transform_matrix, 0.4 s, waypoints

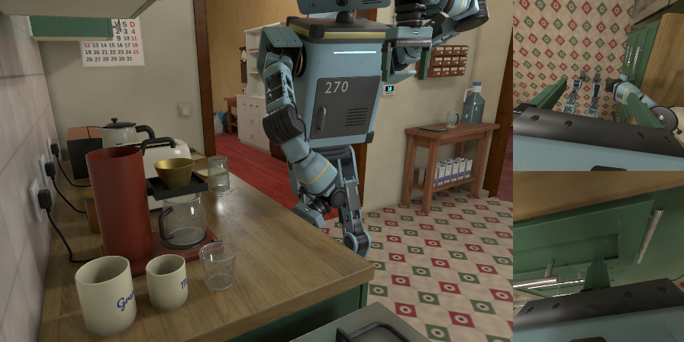R 315 -345 696, 15 -87 -47, -98 -20 4, 0. L 430 -46 1178, 0 0 -100, 0 -100 0, 110. Camera 1194 -714 1215, -91 29 -30, 31 95 -3
right matrix: 0.127 -0.980 0.154 0.315 -0.458 -0.195 -0.867 -0.345 0.880 0.040 -0.474 0.696; gripper: 0.000
left matrix: 1.000 0.001 0.000 0.430 0.001 -1.000 -0.001 -0.046 0.000 0.001 -1.000 1.178; gripper: 0.110

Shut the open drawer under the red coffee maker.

right matrix: 0.127 -0.980 0.153 0.322 -0.457 -0.195 -0.868 -0.386 0.880 0.040 -0.472 0.696
